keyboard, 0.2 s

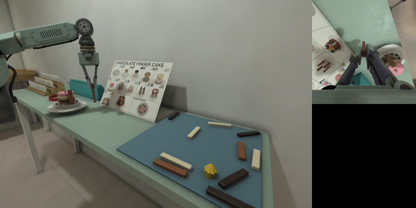R -309 136 699, 1 100 0, -92 0 -39, 11. Base. Camera 295, 1 32 95, 100 -2 0

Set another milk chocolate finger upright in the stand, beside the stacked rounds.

> a36 w34 q10 x2
